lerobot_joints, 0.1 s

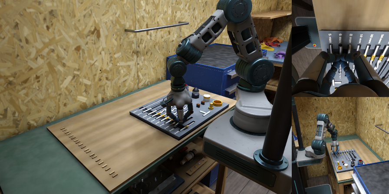R joints 61 -114 20 124 7 43 93, 341 71 60, 0 -14 -99, 71 -69 10, 4, tips 0 -11 157, 13 0 156, 0 12 157, -12 0 156. Torso joints 579. Base. Camera -178 757 567, 67 -62 -42, -69 -73 -3
{"j1.pos": 60.7, "j2.pos": -113.7, "j3.pos": 19.5, "j4.pos": 123.5, "j5.pos": 6.6, "j6.pos": 43.4, "j7.pos": 93.2, "grip.pos": 3, "thumb_x.pos": 0.0, "thumb_y.pos": -11.4, "thumb_z.pos": 156.6, "index_x.pos": 12.5, "index_y.pos": 0.0, "index_z.pos": 156.4, "middle_x.pos": 0.0, "middle_y.pos": 12.0, "middle_z.pos": 156.7, "ring_x.pos": -11.9, "ring_y.pos": 0.0, "ring_z.pos": 156.3, "t1.pos": 578.9, "forward.pos": 0.0, "left.pos": 0.0, "turn_left.pos": 0.0}

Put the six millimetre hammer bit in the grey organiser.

{"j1.pos": 60.5, "j2.pos": -113.6, "j3.pos": 20.6, "j4.pos": 123.8, "j5.pos": 6.5, "j6.pos": 42.0, "j7.pos": 93.2, "grip.pos": 0, "thumb_x.pos": 0.0, "thumb_y.pos": 8.6, "thumb_z.pos": 143.7, "index_x.pos": -16.5, "index_y.pos": 0.0, "index_z.pos": 135.5, "middle_x.pos": 0.0, "middle_y.pos": -18.0, "middle_z.pos": 135.7, "ring_x.pos": 16.1, "ring_y.pos": 0.0, "ring_z.pos": 136.3, "t1.pos": 579.0, "forward.pos": 0.0, "left.pos": 0.0, "turn_left.pos": 0.0}
